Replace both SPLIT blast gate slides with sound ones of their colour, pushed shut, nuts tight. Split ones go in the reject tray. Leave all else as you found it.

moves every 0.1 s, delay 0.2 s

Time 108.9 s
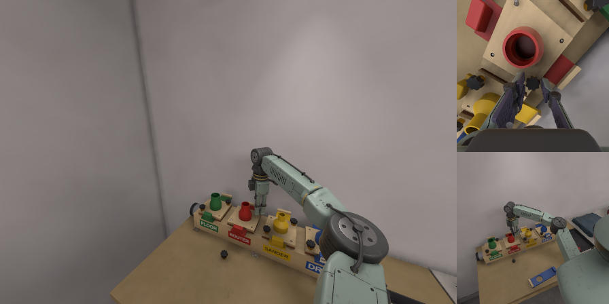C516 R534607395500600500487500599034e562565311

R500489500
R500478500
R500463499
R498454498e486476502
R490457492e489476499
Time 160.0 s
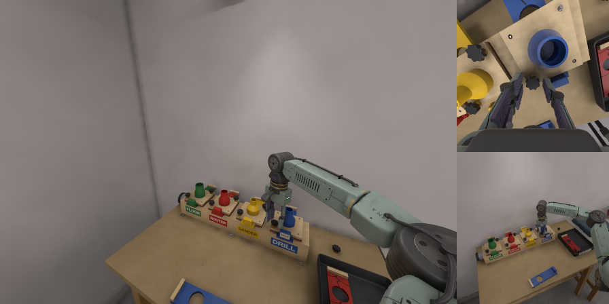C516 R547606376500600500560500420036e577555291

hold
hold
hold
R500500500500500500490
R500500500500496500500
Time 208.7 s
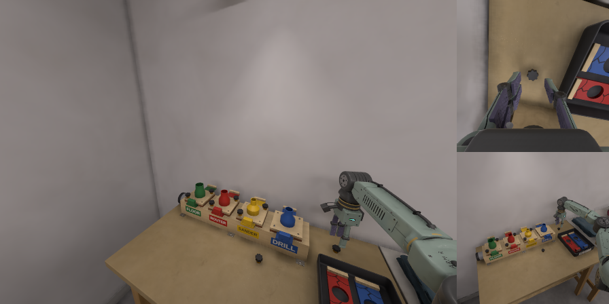C516 R609622368500600500476500403044e588569281

R500521500
R500514500
R500506500
Re500498501
hold
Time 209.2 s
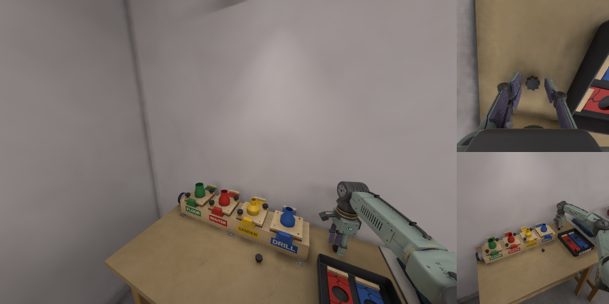C516 R609631368500600500476500403044e589575280

R500499501500500500478
hold
R500500500
hold
hold
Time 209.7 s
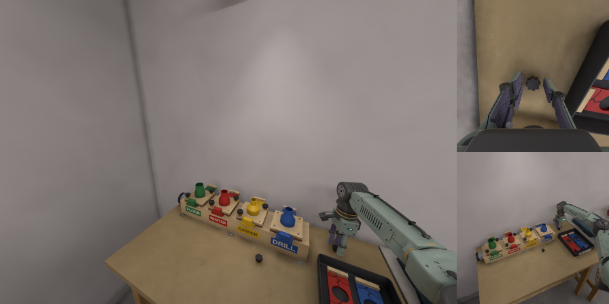C516 R609632368500600500476500403036e589574280

hold
hold
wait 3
R500490500
R500479500
R499464501
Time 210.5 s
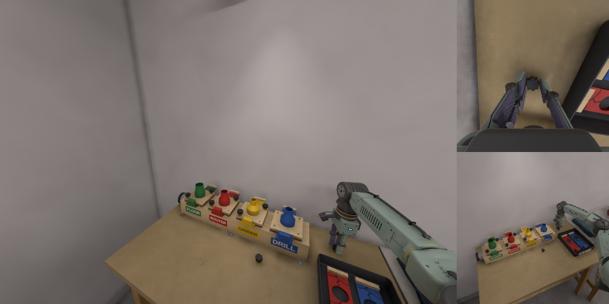C516 R609631368500600500476500403025e589574280

R496457502500499500500e493478505
R487458507500497500500e490477509
R477463513500495500500e488481513
R466473518500493500500e487486517
R459479522500491500500
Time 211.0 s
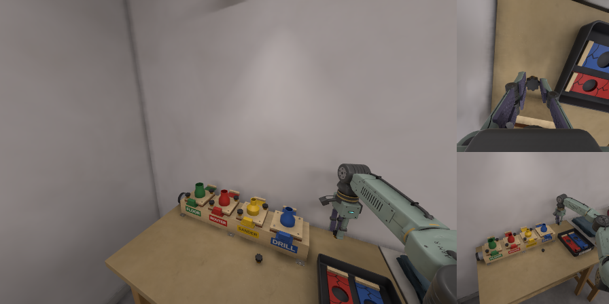C516 R605611371500600500479500402025e585564284

R456484523499491500500
R457485524500491500500
R460490523500492500500e483494521
R466496519500493500500e485495517
R478502512500495500500
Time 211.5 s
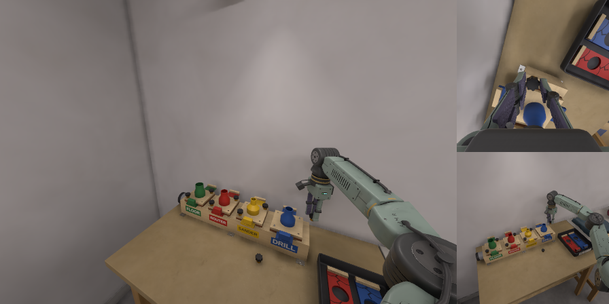C516 R585602381500600500493500400025e578561292

R490507506
R497506502
hold
hold
hold
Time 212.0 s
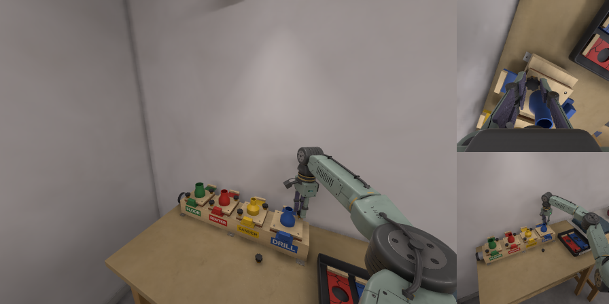C516 R577604386500600500499500400025e574560297

hold
R501501499
R501502499
R501503500
R500504500
R500505500
R500505500
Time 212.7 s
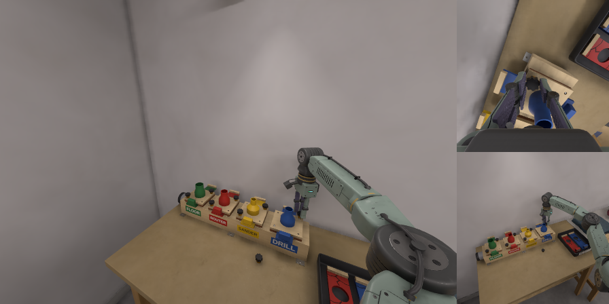C516 R577604386500600500499500400025e575561297

hold
R500500500
hold
hold
hold
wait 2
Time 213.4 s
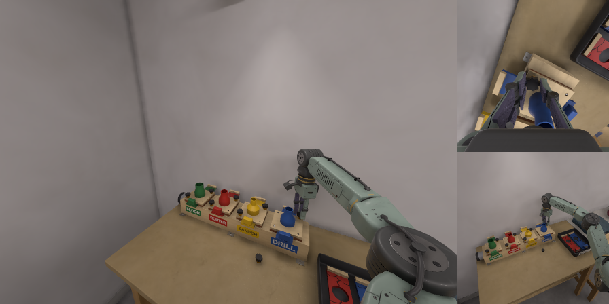C516 R577606386500600500499500400025e575561297

R500500500500523500500
R500500500500546500500
R500501500500558500500e499495498
R500501500500559500500
R500501500500558500500
R500500500500554500500e499495499
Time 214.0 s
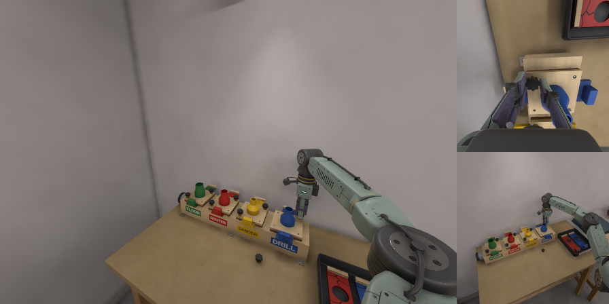C516 R577606386500600500441500419025e575561297

R500499500500535500500
R501497500500516500500
hold
hold
hold
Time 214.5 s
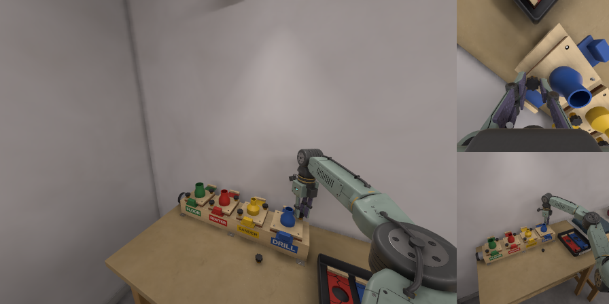C516 R577606386500600500404500471025e574559297

R500500500
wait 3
R500500500500500500510
R500500500500500500504
R498500503
R494501512500498500500
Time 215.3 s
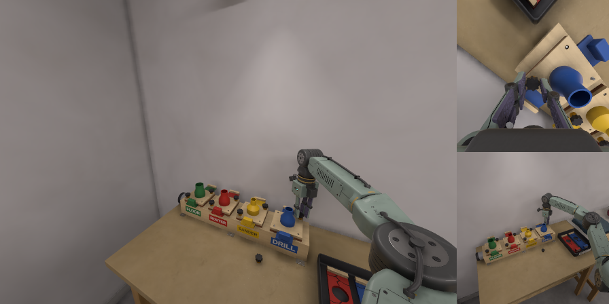C516 R577606386500600500404500471032e574559297

R493503511
R499503491
R507501475
R511500480
R508499501
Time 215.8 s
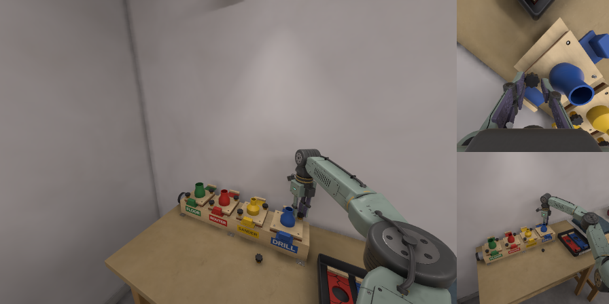C516 R577607386500600500405500469030e573559298

R499500523
R492500531
R490500520
R492500498501500499500e503495494
R500500477e520491473
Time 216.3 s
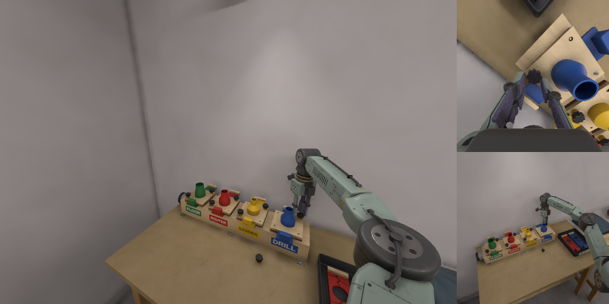C516 R577606391499600499405499469030e571561301

R509499469
R511499480
R508499501
R500500523
R492501531
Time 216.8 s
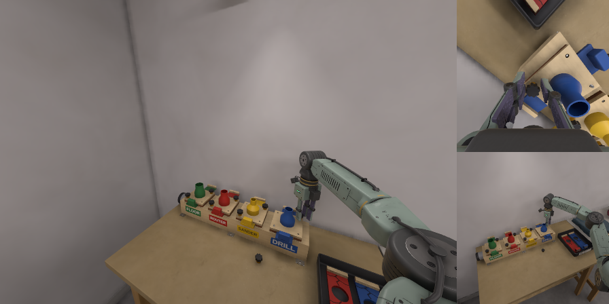C516 R579606383500600500405500469031e577559294

R490501521
R492500499
R501499477
R509499470e523492468
R511498480
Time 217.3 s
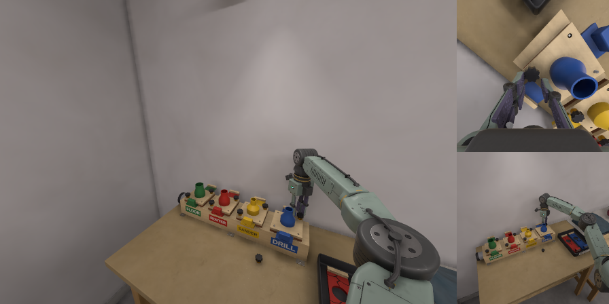C516 R576607387501600500405501469030e574560298

R508499501
R499500523
R491501531
R490501519
R493501499
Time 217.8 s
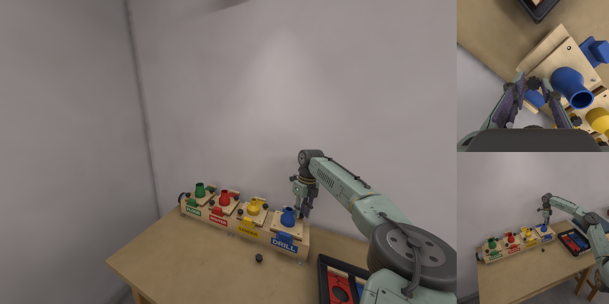C516 R577606388499600500405499468030e574560297

R501500477
R509499470e523493469
R511499481
R508499501
R499500523
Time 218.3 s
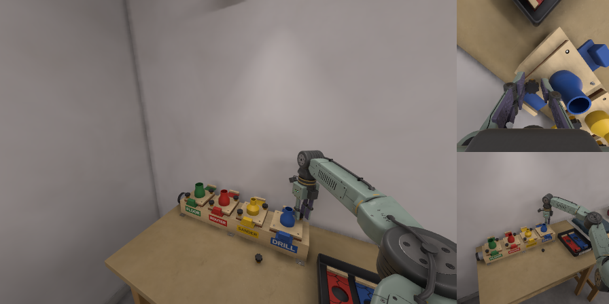C516 R578607383501600501405501469030e576559294

R492501531
R490501520
R492500498
R500499477
R509499470e523493468
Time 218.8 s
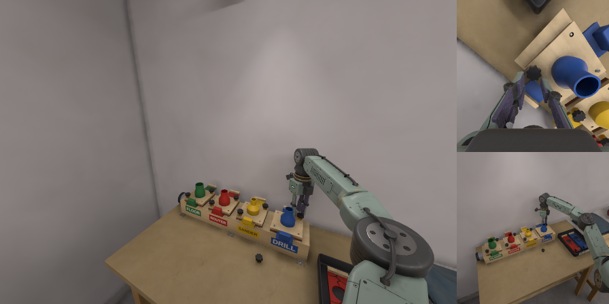C516 R575607391500600500405500469030e570561302

R512499480
R509499501
R499500524
R491501532
R490500520
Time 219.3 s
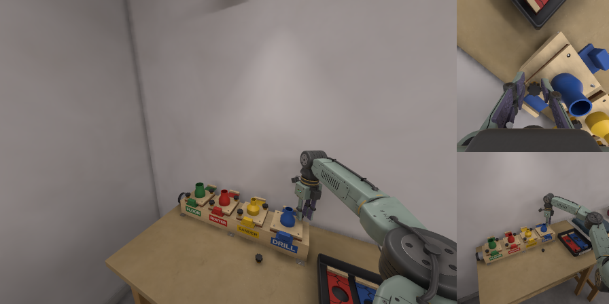C516 R579606384499600500405499468031e577559294

R492500498
R500499477e519493475
R507499473e521493471
R505499488
R502499504
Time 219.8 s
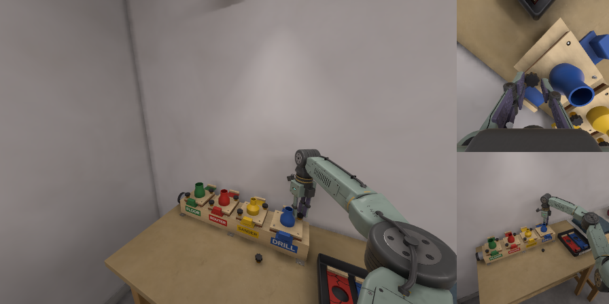C516 R576606386501600500405501469030e573559298

R499500508
hold
hold
R501500500
R502501498
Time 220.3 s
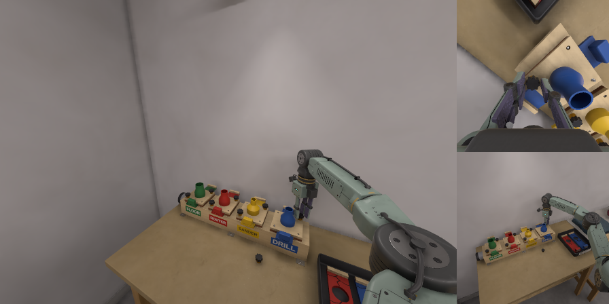C516 R577606386500600500405500469030e575559297

R505500493
R505500496
R500499515
R494500527
R490500521
